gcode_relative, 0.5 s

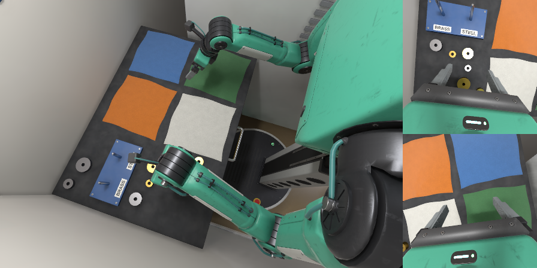R 475 -165 949, 43 1 -90, 1 -100 -1, 110. L 430 253 972, 38 0 -92, 0 -100 0, 84. Base. Camera 276 290 1606, 10 -28 -96, -94 -35 0

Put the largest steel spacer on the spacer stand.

T2 G91 G1 X81.2 Y23.5 Z-8.8 A0.0 B0.0 C3.2 S84.0
